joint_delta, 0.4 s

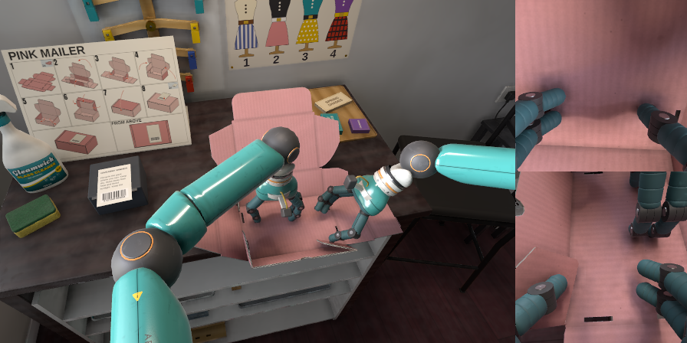R joints 91 65 -84 101 123 -45 41, 482 -79 46, 2 64 -77, 100 -3 -1, 63, tips 0 -40 146, 12 40 147, -12 40 147. L joints 92 30 -67 71 83 -92 -34, 542 34 19, 0 -1 -100, 4 100 -1, 67, tips 0 42 146, 12 -40 146, -12 -44 147. Torso joints 468. Base. Camera 139 172 662, 64 -15 -75, -21 -98 1

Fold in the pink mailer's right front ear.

R489506513485509485479503t500497499i500499500m500500500 L493495493493494508497501t500500500i500494501m500505500 T499 B500500500
